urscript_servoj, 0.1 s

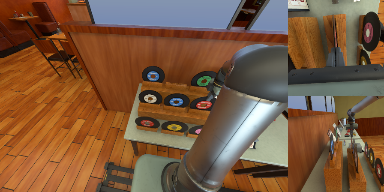R joints 3 16 -25 105 8 61 61, 469 -185 257, 0 0 -100, -100 1 0, 1. Torso joints 457. Base. Camera 11 162 727, 66 10 -74, 15 -99 0
servoj([0.0466, 0.2838, -0.4292, 1.8248, 0.1342, 1.0610, 1.0577])
rq_move(252)
set_torso([0.457])
set_base([0.000, 0.000, 0.0000])

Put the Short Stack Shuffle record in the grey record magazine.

servoj([0.0433, 0.2674, -0.4319, 1.8001, 0.1251, 1.0996, 1.0656])
rq_move(255)
